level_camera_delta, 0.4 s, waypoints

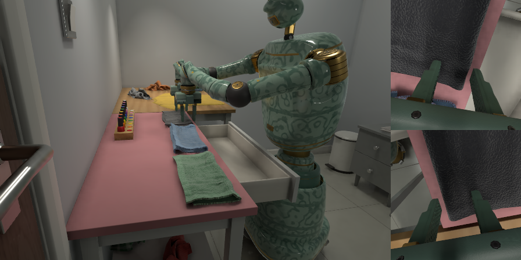R -68 300 1247, 0 100 -1, -98 0 -21, 43. L -27 302 1061, 1 100 -1, 98 -1 22, 42. Base. Camera 1132, 1 32 95, 100 -2 0

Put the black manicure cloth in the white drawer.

R500513500500501500500 L501512500500500500500 B500500500
